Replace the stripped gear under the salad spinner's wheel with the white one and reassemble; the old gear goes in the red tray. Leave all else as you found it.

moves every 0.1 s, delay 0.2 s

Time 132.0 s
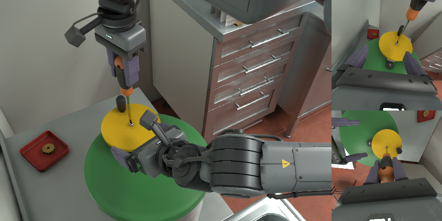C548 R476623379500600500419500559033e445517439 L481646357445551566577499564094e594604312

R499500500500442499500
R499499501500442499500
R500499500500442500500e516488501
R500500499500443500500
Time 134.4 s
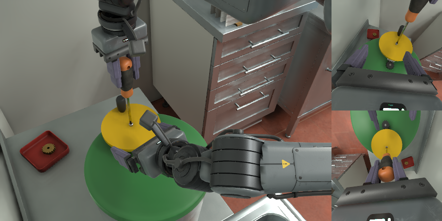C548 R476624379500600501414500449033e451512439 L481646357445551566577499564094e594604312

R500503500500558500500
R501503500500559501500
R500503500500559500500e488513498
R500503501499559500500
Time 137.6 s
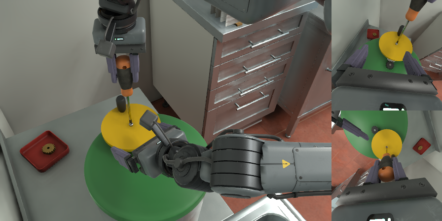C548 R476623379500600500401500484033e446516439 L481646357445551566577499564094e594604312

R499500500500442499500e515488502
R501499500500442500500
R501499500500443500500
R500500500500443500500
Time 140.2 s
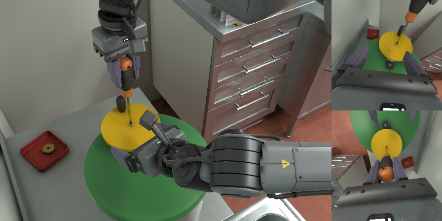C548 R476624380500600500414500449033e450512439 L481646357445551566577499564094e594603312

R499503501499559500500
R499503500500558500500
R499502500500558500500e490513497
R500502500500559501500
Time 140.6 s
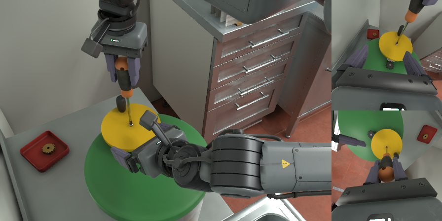C548 R476624380500600500407500536033e444518439 L481646357445551566577499564094e594604312

R501502500500559501500
R501502500500558501500e491514498
R499502500500558500500
R499502500500559500500e491513499
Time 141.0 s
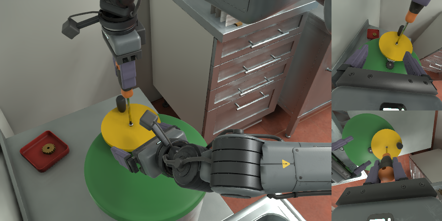C548 R476624380500600500469500595033e439524438 L481646357445551566577499564094e594603312

R499502500500559500500
R499502500500559500500
R500502500500558501500e496508498
R500502500500558501500e502498499
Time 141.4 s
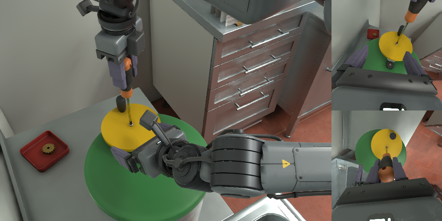C548 R476624379500600500555499584033e436530437 L481646357445552566577499564094e594604312

R500502500500555501500
R501498500500534501500
R499495501500507500500e501496502
R500496501500477500500e503490504
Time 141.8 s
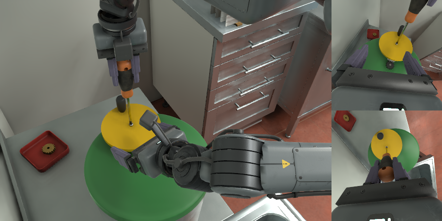C548 R476624379500600500599500517033e435532437 L481646357445551566577499564094e594604312

R500498500500454500500e505489503
R501500501500445500500
R501499500500443500500
R499500500500442500500
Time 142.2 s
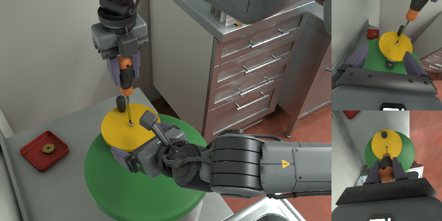C548 R476623380500600500582500558033e436529437 L481646357445551566577499564094e594604312

R500500500500442500500
R500500500500442500500
R500499500500442500500e509487502
R499499500500443500500
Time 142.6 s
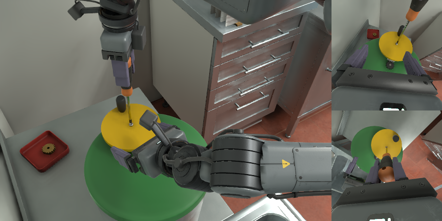C548 R476623380500600500506500600033e438525438 L481646357445551566577499564094e594604312

R499499500500443500500
R500500501500442500500e511487502
R501500500500442500500
R500500499500442500500e513487501
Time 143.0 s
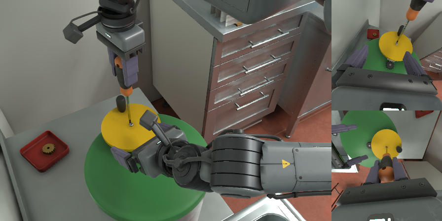C548 R476623380500600500426500568033e442520439 L481646357445551566577499564094e594604312

R499500500500442500500
R500499499501443500500
R501499498501443500500e515488500
R499500499500442499500
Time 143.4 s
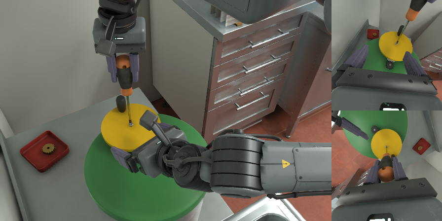C548 R476623380500600500401500484033e448514440 L481646357445551566577499564094e594604312

R499500501500442499500e515488502
R500499500500442500500
R500500500500442500500
R501500500500442500500
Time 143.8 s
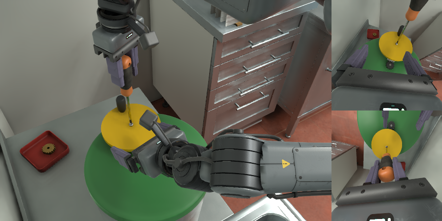C548 R476623379500600500450500413033e454509440 L481646357445551566577499564094e594604312

R500500500500446500500e517491500
R500500501500467500500
hold
hold
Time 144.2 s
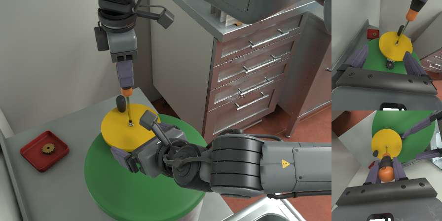C548 R476623379500600500529500404033e462505440 L481646357445551566577499564094e594604312

R500500500500500500500
hold
hold
R499503499
R499507499500504500500
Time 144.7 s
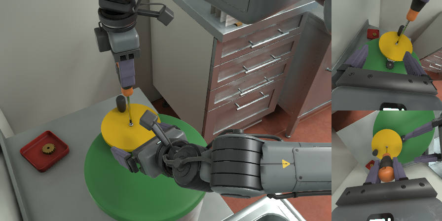C548 R476623380500600500533500406033e463504440 L481646357445551566577499564094e594604312

R500505500500522500500
R500503500500541500500
R500503500500550500500
R500503500500552500500e486509499
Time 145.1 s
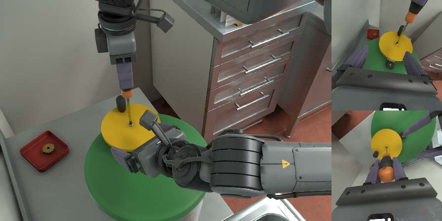C548 R476624379500600500510500401033e461506439 L481646357445552566577500564094e594604312

R500503501499553500500
R500503501499553500500
R499503500500552500500
R500503500500552500500e487511499
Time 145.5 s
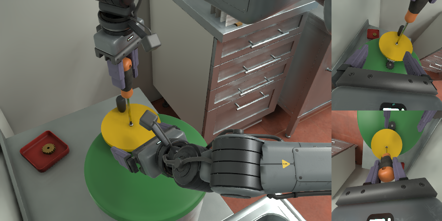C548 R476624380500600500436500423033e455509439 L481646357445551566577499564094e594604312

R500503501499552500500
R501502501499552501500
R499502500500553500500
R499502499500553500500e488512498
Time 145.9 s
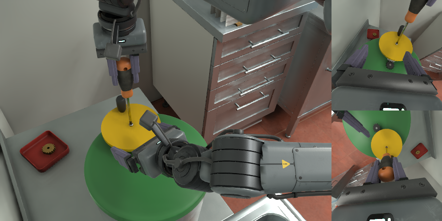C548 R476624380500600500400500492033e449514439 L481646357445551566577499564094e594604312

R499502500500552500500
R501502501499551501500e490511499
R501502501499543501500
R499502500500535500500
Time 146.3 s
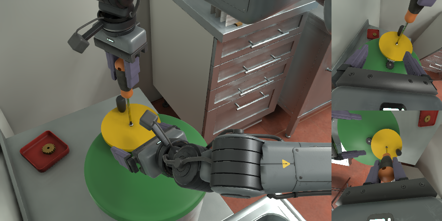C548 R476624380500600501425500566033e443519438 L481646357445552566577499564094e594604312

R499502500500532500500
R499502500500531500500e496506499
R499502500500530500500
R499502500500530500500
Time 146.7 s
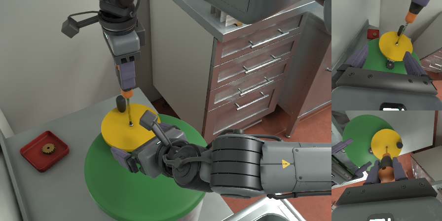C548 R476624380500600500469500595033e440523438 L481646357445551566577499564094e594604312

R500502500500531501500
R500502500500531501500
R499502500500531500500e496506499
R499502500500531500500
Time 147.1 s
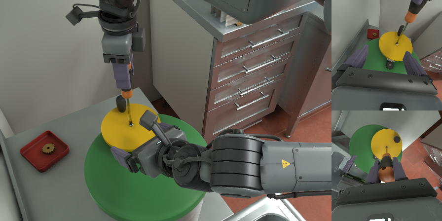C548 R476624379500600500515500599033e438526437 L481646357445551566577499564094e594604312

R500502500500531501500
R500502500500531501500
R499502500500531500500
R499502502499530500500e496506500
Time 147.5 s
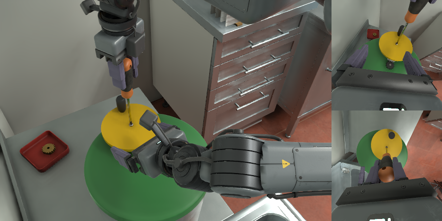C548 R476624379500600501558500582033e436529437 L481646357445552566577499564094e594604312

R500500500500498500500
hold
hold
hold
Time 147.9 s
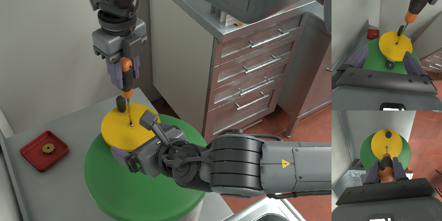C548 R476624379500600500568500573034e435530437 L481646357445551566577499564094e594603312

hold
R500500500500494500500
R500499500500490500500
R500493500500493500500
R500486500500496500500
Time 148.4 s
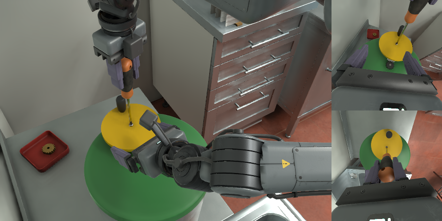C548 R476624379500600501566500575034e436530437 L481646357445551566577499564094e594603312

R497482500500491500500
R493482503499482501500
R480492508498474505500
R467505513497469509500
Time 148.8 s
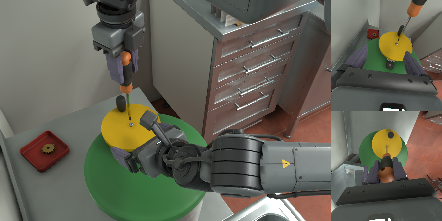C548 R475619379500600501556499583034e437527438 L481646357445551566577499564094e594603312

R458513515496466511500e490493525
R455516516496466512500e487496529
R454518517495467512500e483501532
R454520518494467512500e480506536
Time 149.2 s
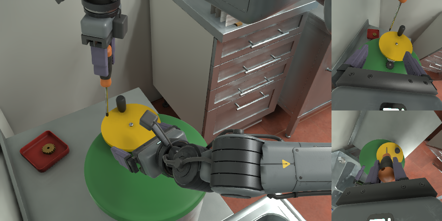C548 R462620384489599494513508599034e434522447 L481646357445551566577499564094e594603312

R455521517494468512500
R458524516494470512500
R464529517493472513500e472534547
R469533519492475512500e470553556
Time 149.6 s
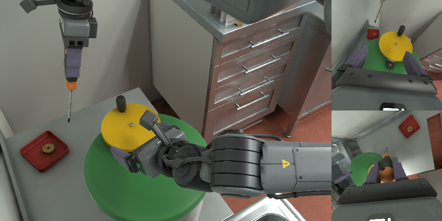C548 R441629392479595477462514591034e425525463 L481646357445551566577499564094e594603312

R477538519491480511500e473568564
R484542520490484510500e484576565
R493544518491489509500e497570560
R499545518491494507500e507563555
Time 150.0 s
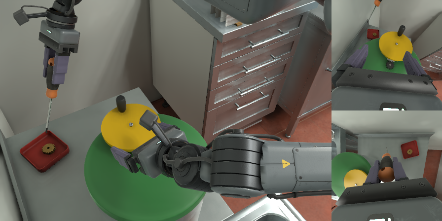C548 R427643399475586456428513569034e413547487 L481646357445551566577500564094e594603312

R505544517491498505500
R509543516491501504500
R513540514492503504500e512542519
R514537514493504504500e513544513
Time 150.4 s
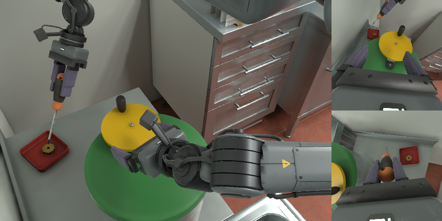C548 R426663408471577443420513559034e414574510 L481646357445552566577499564094e594603312

R514536516492505504500e514545507
R513533517492505504500e515544501
R513531520492506505500e519547498
R515531521492507507500e521549494
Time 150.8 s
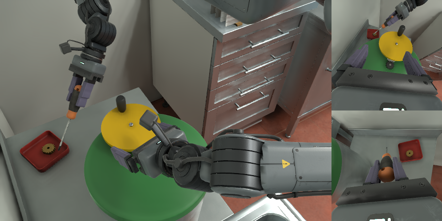C548 R432681415463569437423515562034e420593516 L481646357445552566577499564094e594604312

R517529523493508508500e525549494
R516526524493508508500e531546500
R515522524494509508500e537543506
R513518526495509508500e540538509
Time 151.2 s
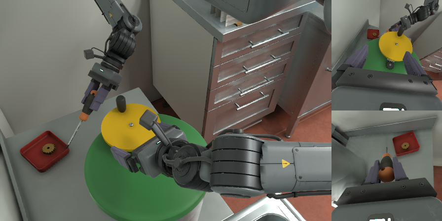C548 R438694426450558435429515568034e429613515 L481646357445552566577499564094e594603312

R513515525496509508500e543532512
R513512523497509508500e549527518
R512511523497509508500e555522523
R512512525498510509500e562519523
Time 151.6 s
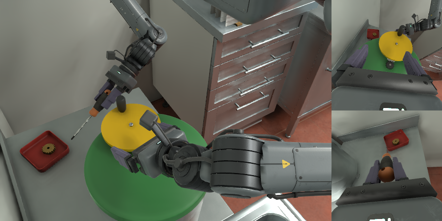C548 R444703437435546439437512577034e446630519 L481646357445552566577499564094e594604312

R514515530499511510500e569517519
R515517532499512510500e572514511
R514519531499512510500e570512501
R512520528500510509500e561510492
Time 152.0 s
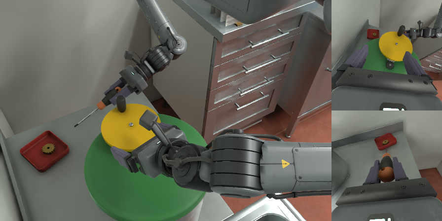C548 R449709449421534449448506585034e473638529 L481646357445551566577499564094e594604312

R509519519501507506500e543507487
R504519510500504503500e528506486
R500519503e520505487
R500516500501501498500e515502492
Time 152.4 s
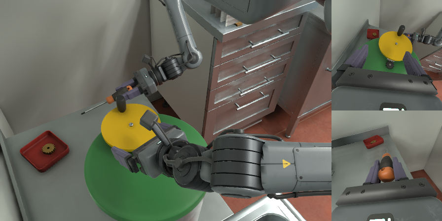C548 R455717461411523461460500592034e499643526 L481646357445552566577499564094e594604312

R501512500503500494500e509497503
R503511501503500492500e505493511
R503512502504500490500e503492514
R503511502505500489500e501491514
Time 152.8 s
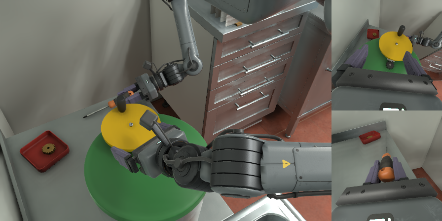C548 R455724462411525463462500592034e506644523 L481646357445552566577500564094e594604312

R502509502504500490500e498493511
R503508501503501492500
R503506500
R502503500
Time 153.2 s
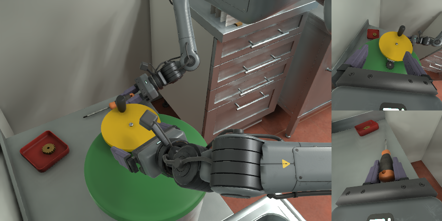C548 R456728462415538464461500592034e507641528 L481646357445551566577500564094e594603312

hold
hold
R500500501501499498510
hold
